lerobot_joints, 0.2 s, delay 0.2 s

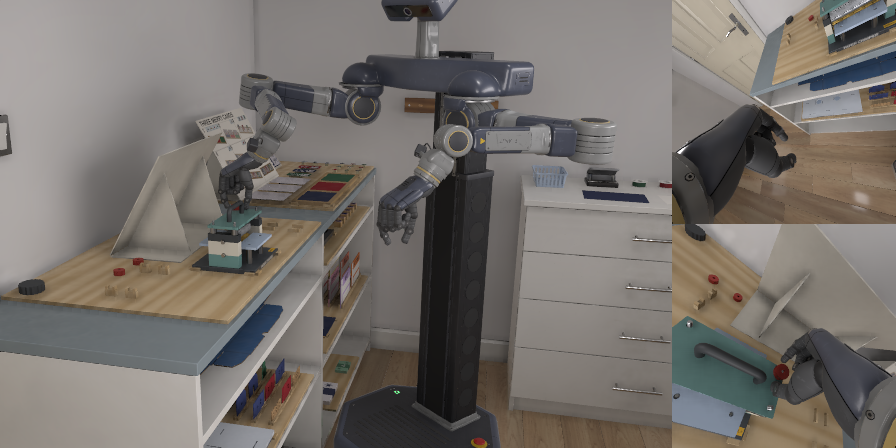R joints 29 97 -99 97 63 -99 120, 514 -175 137, 1 0 -100, 60 -80 0, 21, tips 15 22 125, 15 71 126, 6 43 73, -10 40 66, -22 39 59. L joints 97 88 -91 124 82 -54 9, 388 300 143, 0 0 -100, -94 34 1, 12, tips 15 -28 124, 15 -66 126, 6 -44 74, -10 -40 66, -22 -39 59. Torso joints 590. Base. Camera 1334 1347 569, -58 -77 -27, -80 60 1
{"right_j1.pos": 29.3, "right_j2.pos": 96.7, "right_j3.pos": -99.2, "right_j4.pos": 96.8, "right_j5.pos": 63.3, "right_j6.pos": -98.7, "right_j7.pos": 120.0, "right_grip.pos": 22, "right_thumb_x.pos": 14.5, "right_thumb_y.pos": 21.5, "right_thumb_z.pos": 124.5, "right_index_x.pos": 14.6, "right_index_y.pos": 71.4, "right_index_z.pos": 126.4, "right_middle_x.pos": 6.0, "right_middle_y.pos": 43.2, "right_middle_z.pos": 72.7, "right_ring_x.pos": -9.7, "right_ring_y.pos": 40.3, "right_ring_z.pos": 65.8, "right_little_x.pos": -21.6, "right_little_y.pos": 39.5, "right_little_z.pos": 58.5, "left_j1.pos": 96.6, "left_j2.pos": 87.7, "left_j3.pos": -91.1, "left_j4.pos": 123.7, "left_j5.pos": 81.8, "left_j6.pos": -53.9, "left_j7.pos": 9.1, "left_grip.pos": 13, "left_thumb_x.pos": 15.2, "left_thumb_y.pos": -27.7, "left_thumb_z.pos": 124.4, "left_index_x.pos": 15.2, "left_index_y.pos": -66.1, "left_index_z.pos": 125.5, "left_middle_x.pos": 6.3, "left_middle_y.pos": -43.7, "left_middle_z.pos": 73.9, "left_ring_x.pos": -10.1, "left_ring_y.pos": -40.0, "left_ring_z.pos": 65.8, "left_little_x.pos": -21.7, "left_little_y.pos": -38.7, "left_little_z.pos": 59.4, "t1.pos": 589.7, "forward.pos": 0.0, "left.pos": 0.0, "turn_left.pos": 0.0}

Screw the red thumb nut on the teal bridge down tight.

{"right_j1.pos": 37.1, "right_j2.pos": 98.2, "right_j3.pos": -99.7, "right_j4.pos": 104.3, "right_j5.pos": 58.9, "right_j6.pos": -86.5, "right_j7.pos": 104.2, "right_grip.pos": 19, "right_thumb_x.pos": 15.2, "right_thumb_y.pos": 23.9, "right_thumb_z.pos": 124.2, "right_index_x.pos": 14.2, "right_index_y.pos": 71.1, "right_index_z.pos": 126.1, "right_middle_x.pos": 6.3, "right_middle_y.pos": 43.3, "right_middle_z.pos": 74.0, "right_ring_x.pos": -9.8, "right_ring_y.pos": 39.9, "right_ring_z.pos": 65.5, "right_little_x.pos": -21.3, "right_little_y.pos": 39.6, "right_little_z.pos": 58.3, "left_j1.pos": 96.7, "left_j2.pos": 87.7, "left_j3.pos": -91.1, "left_j4.pos": 123.8, "left_j5.pos": 81.8, "left_j6.pos": -53.9, "left_j7.pos": 9.1, "left_grip.pos": 13, "left_thumb_x.pos": 15.3, "left_thumb_y.pos": -27.6, "left_thumb_z.pos": 124.4, "left_index_x.pos": 15.1, "left_index_y.pos": -65.7, "left_index_z.pos": 125.4, "left_middle_x.pos": 6.2, "left_middle_y.pos": -43.9, "left_middle_z.pos": 73.9, "left_ring_x.pos": -10.2, "left_ring_y.pos": -40.7, "left_ring_z.pos": 64.9, "left_little_x.pos": -21.4, "left_little_y.pos": -38.6, "left_little_z.pos": 59.4, "t1.pos": 590.2, "forward.pos": 0.1, "left.pos": 0.0, "turn_left.pos": 0.0}
